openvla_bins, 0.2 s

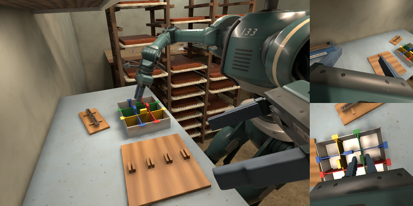R -81 -25 820, -30 90 33, -34 -42 84, 26. L 84 51 220, -86 37 35, 24 -33 92, 110. Base. Camera 1261, -6 -89 -45

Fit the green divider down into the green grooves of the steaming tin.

142 103 119 128 128 128 76 128 128 128 128 128 128 255 128 128 128
